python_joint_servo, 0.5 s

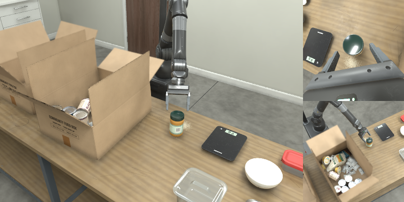R joints 36 21 -17 115 4 7 5, 439 -494 144, 32 -52 -79, -85 -52 0, 95. Camera 981 -1511 920, -48 69 -54, 82 57 1
arm.servo_j([0.622, 0.374, -0.295, 2.006, 0.078, 0.123, 0.091])
arm.gripper.move(0.095)

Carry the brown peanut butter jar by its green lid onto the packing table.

arm.servo_j([0.481, 0.219, -0.430, 2.003, -0.002, 0.286, 0.156])
